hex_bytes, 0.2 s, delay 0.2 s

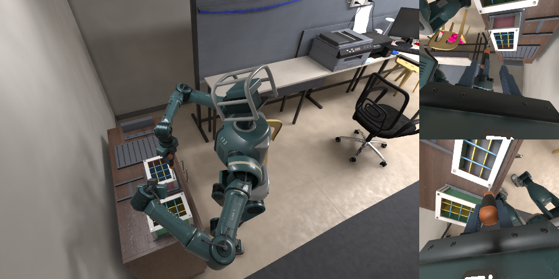R -208 899 720, 1 100 -1, 54 1 84, 29. L -219 815 514, 4 71 71, -100 0 5, 46. Base. Camera 1975, 0 72 69, 100 1 0

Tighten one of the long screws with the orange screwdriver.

7FD7FA7B180080596BFF680080080080080080095D800800800
